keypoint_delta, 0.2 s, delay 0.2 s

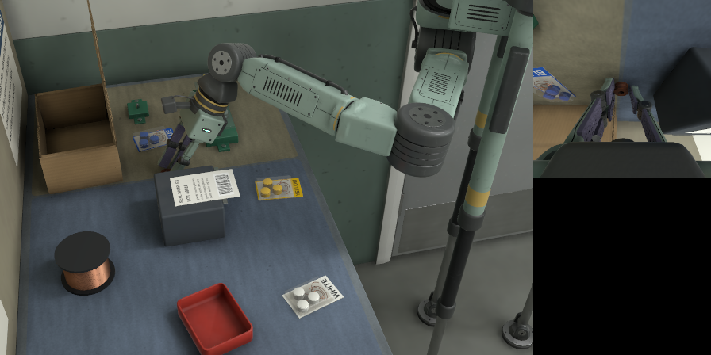R -182 867 1033, -49 86 -16, 30 0 -95, 25. Base. Camera 895, 0 66 76, 100 0 0

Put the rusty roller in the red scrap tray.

R500500500496500511503500489 B500500500
